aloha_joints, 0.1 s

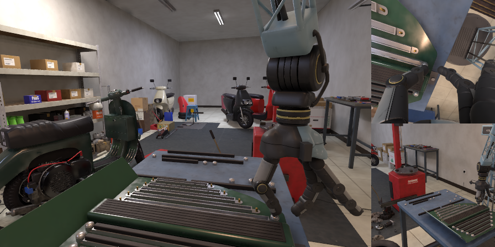R joints -30 84 -15 126 153 34 44, 377 52 884, 0 0 -100, -99 -12 0, 20, tips 0 -23 176, 30 120 161, 0 21 178, -30 120 161. Torso joints 919. Camera 524 501 1142, 14 -97 -18, -99 -13 -2
[-0.517, 1.474, -0.258, 2.206, 2.663, 0.589, 0.776, 0.13, 0.000, -0.023, 0.176, 0.030, 0.120, 0.161, 0.000, 0.021, 0.178, -0.030, 0.120, 0.161, 0.919]

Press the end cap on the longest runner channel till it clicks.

[-0.549, 1.507, -0.276, 2.179, 2.639, 0.600, 0.833, 0.13, 0.000, -0.023, 0.176, 0.030, 0.125, 0.157, 0.000, 0.021, 0.178, -0.030, 0.123, 0.158, 0.918]
